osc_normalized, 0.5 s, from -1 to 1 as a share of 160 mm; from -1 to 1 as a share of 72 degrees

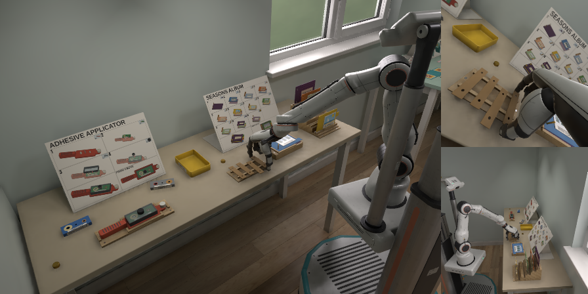R 430 402 24, 3 0 -100, 96 29 2, 69, tips 22 4 177, 21 127 178, 9 62 103, -14 57 92, -30 56 83. Base. Camera -716 944 924, 80 -25 -54, -32 -95 -4

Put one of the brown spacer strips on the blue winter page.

[0.063, -0.096, 0.192, 0.000, 0.000, 0.000, 0.21, 0.000, 0.000, 0.000, 0.000, 0.000, 0.000, 0.000, 0.002, -0.043, 0.001, 0.007, -0.037, 0.001, 0.009, -0.030, 0.000, 0.000, 0.000]
